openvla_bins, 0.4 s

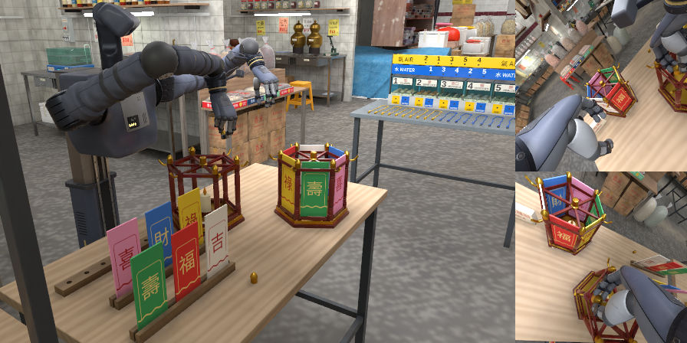R -115 -133 1444, -22 77 60, 57 60 -56, 12, tips 15 32 124, 24 59 125, 6 60 125, -10 42 56, -22 41 51. L 23 -259 1594, 1 94 34, -62 -26 74, 40, tips 15 -19 124, 23 -75 126, 7 -74 125, -10 -41 66, -22 -39 60. Base. Camera 652, -1 -94 -34

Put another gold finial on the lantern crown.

126 148 136 129 128 129 1 128 128 128 128 128 128 128 128 128 128 128 128 128 128 128 128 128 128 128 128 128 107 128 128 128 128 128 128 128 128 128 128 128 128 128 128 128 128 128 128
